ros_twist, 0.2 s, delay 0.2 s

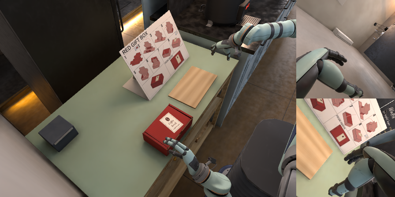R 477 -342 148, -1 -21 -98, 100 -2 0, 70, tips 12 -2 105, 18 80 106, 4 80 105. L 402 239 190, 99 3 -17, -17 -5 -99, 70, tips 13 2 105, 18 -80 105, 4 -80 105. Base. Camera 233 505 853, 42 -46 -78, -80 -60 -7

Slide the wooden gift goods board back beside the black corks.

finished: true
